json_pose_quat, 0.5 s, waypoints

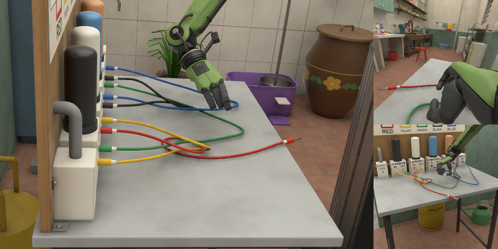R 239 -509 846, 3 53 -85, 93 29 22, 13, tips 18 28 106, 17 67 108, 6 43 74, -10 40 66. Base. Camera 1389 -452 1317, -90 -12 -41, -17 98 9
{"arm": {"position": [0.239, -0.509, 0.846], "rotation": [0.144, -0.549, -0.789, -0.237], "gripper": 0.013, "thumb": [0.018, 0.028, 0.106], "index": [0.017, 0.067, 0.108], "middle": [0.006, 0.043, 0.074], "ring": [-0.010, 0.040, 0.066]}, "base": [0.000, 0.000, 0.000]}

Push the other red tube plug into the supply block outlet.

{"arm": {"rotation": [0.145, -0.548, -0.789, -0.238], "thumb": [0.017, 0.027, 0.106], "index": [0.018, 0.067, 0.108], "middle": [0.006, 0.044, 0.075]}, "base": [-0.115, -0.017, 0.295]}
